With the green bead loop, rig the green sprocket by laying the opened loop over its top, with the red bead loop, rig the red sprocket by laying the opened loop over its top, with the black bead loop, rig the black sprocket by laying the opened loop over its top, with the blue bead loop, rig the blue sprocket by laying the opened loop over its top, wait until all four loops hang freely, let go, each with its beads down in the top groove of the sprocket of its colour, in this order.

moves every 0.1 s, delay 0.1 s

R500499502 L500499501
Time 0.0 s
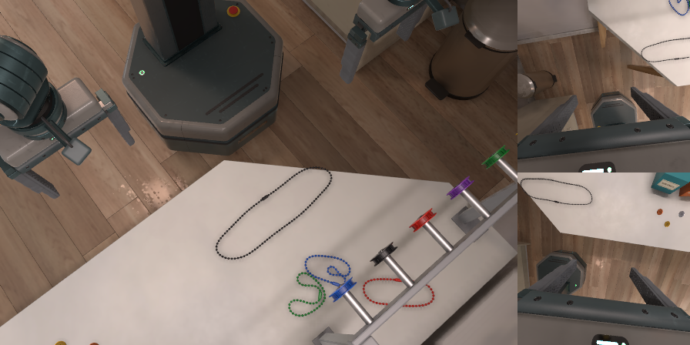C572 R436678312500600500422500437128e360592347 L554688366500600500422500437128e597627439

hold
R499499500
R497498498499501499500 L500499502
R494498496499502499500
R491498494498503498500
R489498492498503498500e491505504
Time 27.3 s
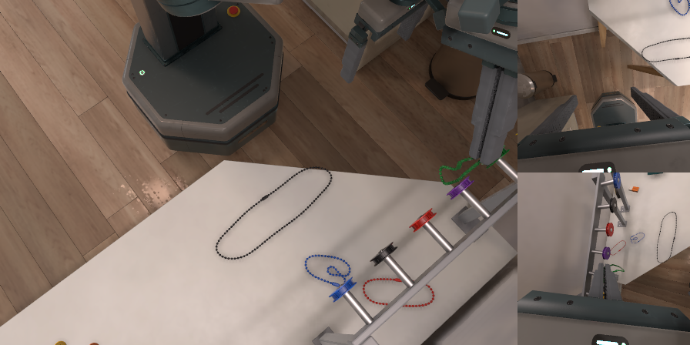C572 R568633298512586451445547569003e481605347 L554688366500600500422500437128e597626439

R504499500
R506499504
R507499507
R509499509
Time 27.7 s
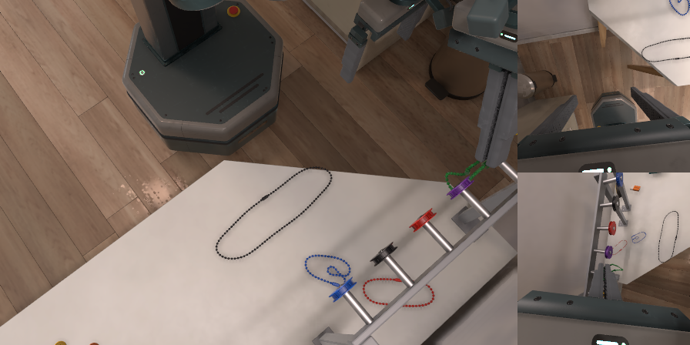C572 R570634297512586451445547569003e483604349 L554688366500600500422500437128e597626439

R509499510
R510499510
R509499510
R507499508
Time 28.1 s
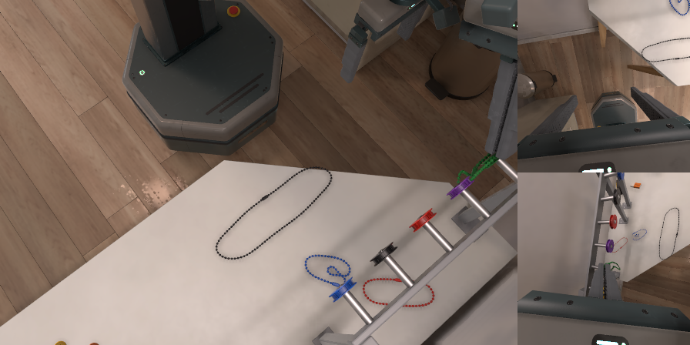C572 R573634300512586451445547569003e486604352 L554688367500600500422500437128e597626439

R504499506
R499499502
R496499499
R493499497
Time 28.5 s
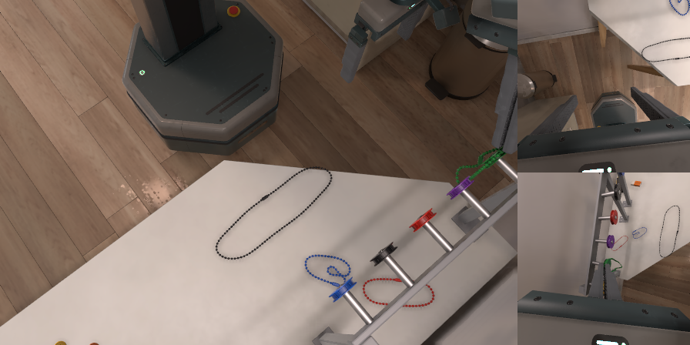C572 R575634301512586451445547569003e488604354 L554688367500600500422500437128e597626439

R492499496
R491499496
R491499496
hold
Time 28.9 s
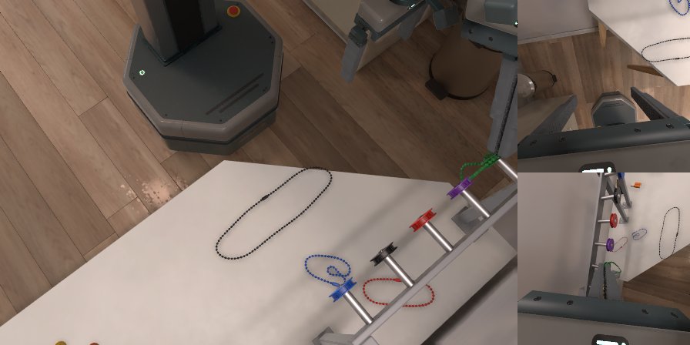C572 R573634300512586451445547569003e487604352 L554688367500600500422500437128e597626439

hold
hold
hold
hold
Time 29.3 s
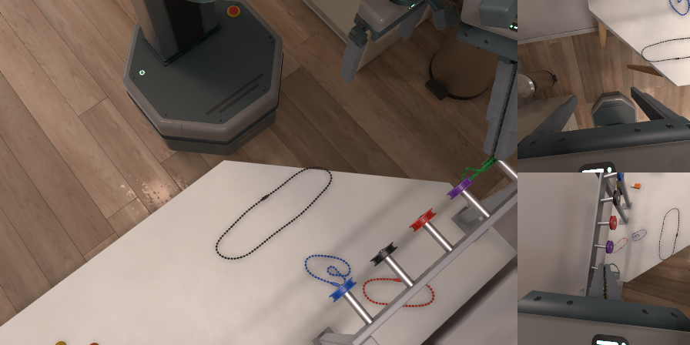C572 R572634299512586451445547569003e485604351 L554688367500600500422500437128e597626439

hold
hold
hold
hold
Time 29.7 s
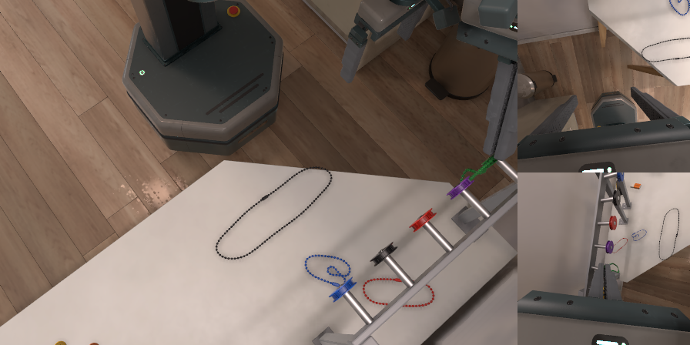C572 R572634299512586451445547569003e485604351 L554688367500600500422500437128e597626439

hold
hold
hold
hold
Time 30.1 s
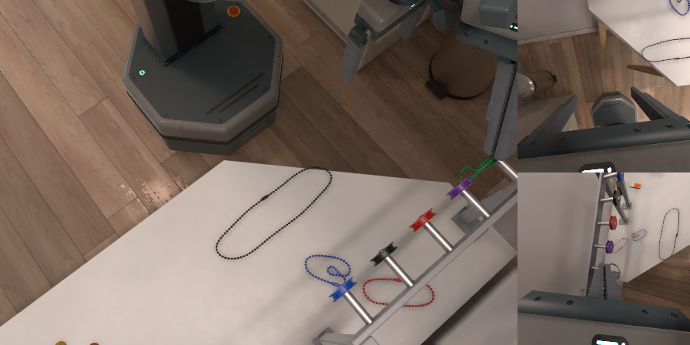C572 R572634299512586451445547569003e485604351 L554688367500600500422500437128e597626439

hold
hold
hold
hold
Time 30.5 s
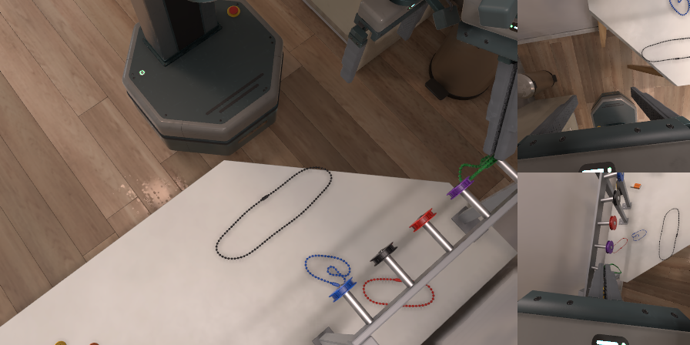C572 R572634299512586451445547569003e485604351 L554688367500600500422500437128e597626439

hold
hold
hold
hold
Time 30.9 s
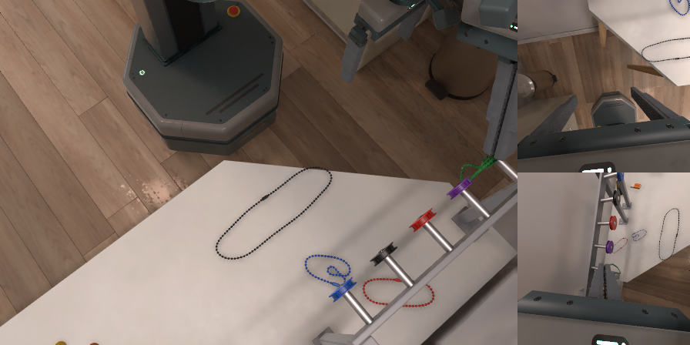C572 R572634299512586451445547569003e485604351 L554688367500600500422500437128e597626439

hold
hold
R498499501500500500514
hold
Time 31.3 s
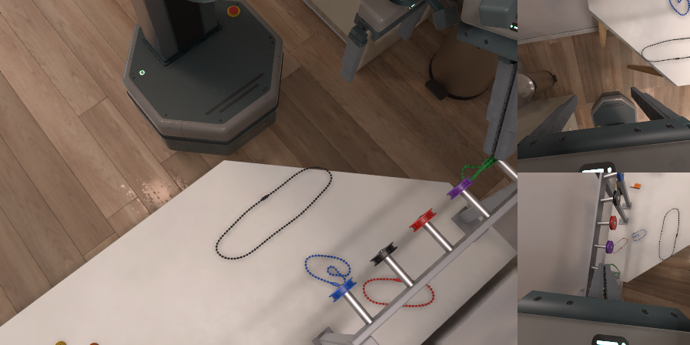C572 R572634299512586451445547569003e485604351 L554688367500600500422500437128e597626439

hold
hold
hold
hold
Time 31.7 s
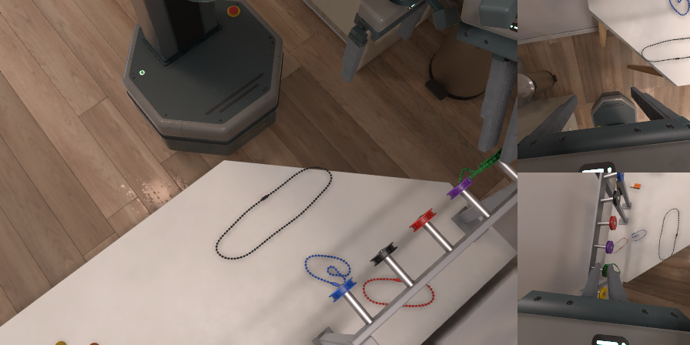C572 R572634299512586451445547569017e485604351 L554688367500600500422500437128e597626439

hold
hold
hold
hold
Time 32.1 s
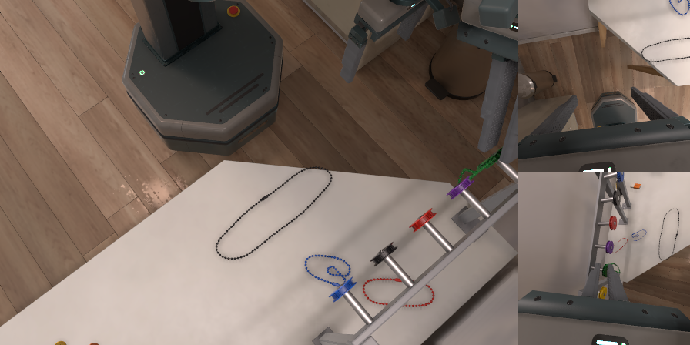C572 R572634299512586451445547569017e485604351 L554688367500600500422500437128e597626439

hold
hold
hold
hold
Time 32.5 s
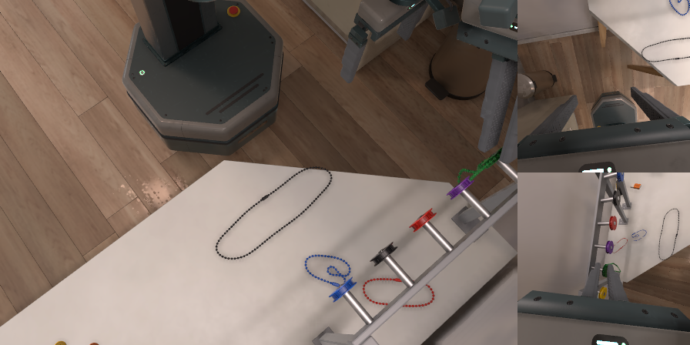C572 R572634299512586451445547569017e485604351 L554688367500600500422500437128e597626439

hold
hold
hold
hold
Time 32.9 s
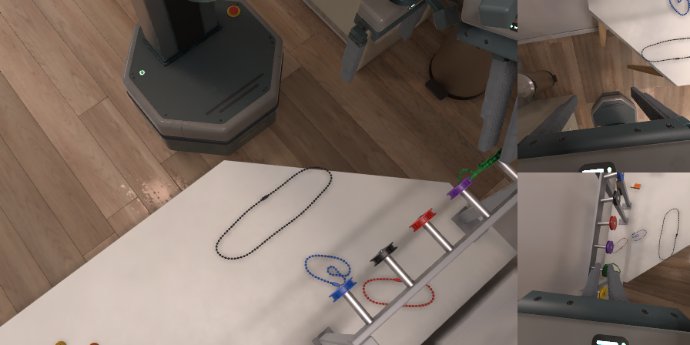C572 R572634299512586451445547569017e485604351 L554688367500600500422500437128e597626439

hold
R494498504500498500500
R488497509500496501500
R478498515499492503500
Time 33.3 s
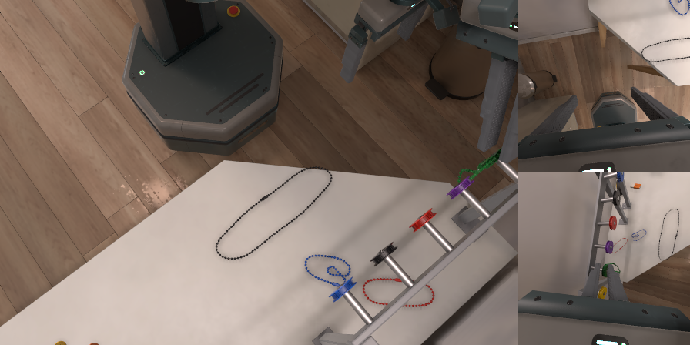C572 R572633300513586451444547568017e485604351 L554688367500600500422500437128e597626439

R469502519499489505500
R461513519498485507500
R458526517498483509500
R458542510498481510500
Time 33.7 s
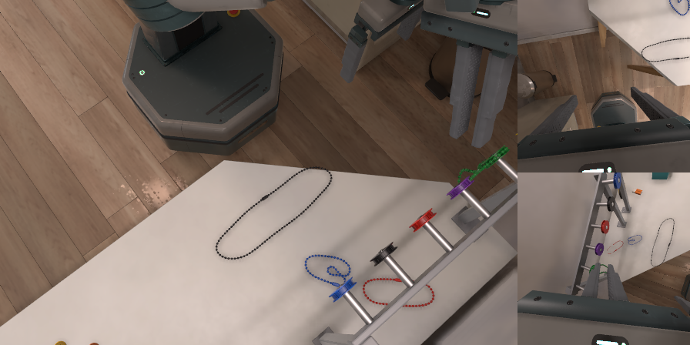C572 R563635305514586450434546560017e475605342 L554688367500600500422500437128e597626439

R460555503499480510500
R462564498499480510500
R464569496499480511500e460543473
R466570494498480511500
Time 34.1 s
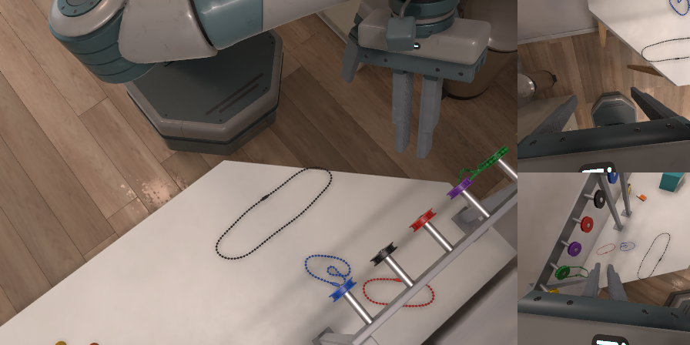C572 R551651306516586451419540543017e460614331 L554688366500600500422500437128e597626439

R469568491498480510500
R475567484498480510500
R482565476498480510500
R491563467498480510500
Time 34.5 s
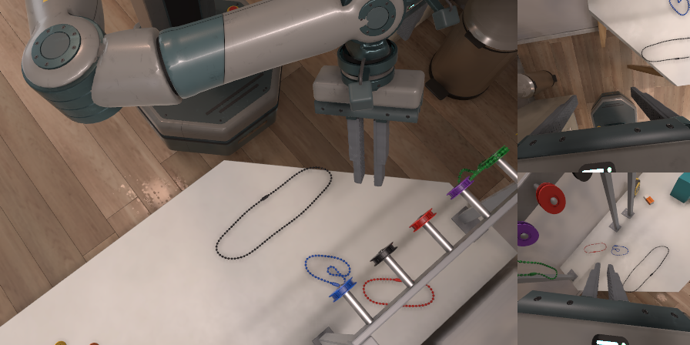C572 R542673302517586453408531523017e448626324 L554688366500600500422500437128e597626439

R498561460498480510500
R503559455497480509500
R505557453497480509500
R507556453497480509500
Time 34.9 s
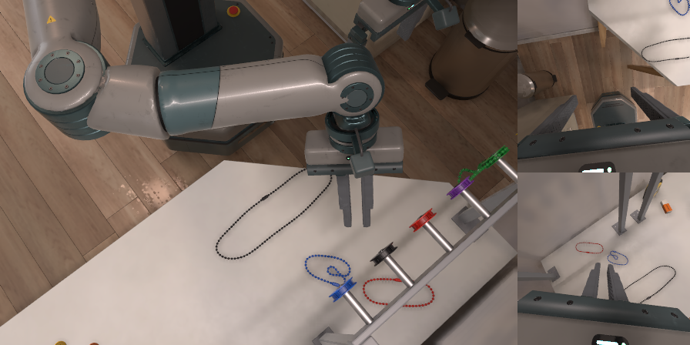C572 R541692289517587455402521502017e444635322 L554688366500600500422500437128e597626439

R509553455497480509500
R513550459497479509500
R516546463496480509500
R517540467496481508500
